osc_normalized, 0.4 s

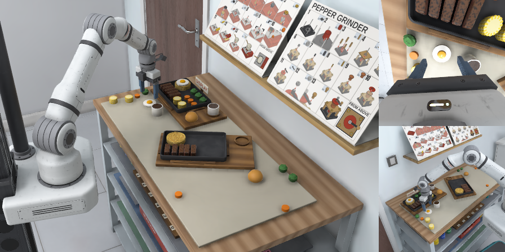R 450 496 921, 0 0 -100, 55 -83 0, 77. Base. Camera 181 -1333 1968, 20 81 -55, 97 -24 0

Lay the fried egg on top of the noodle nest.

[0.000, 0.003, -0.051, 0.000, 0.000, 0.000, -0.41, 0.000, 0.000, 0.000]
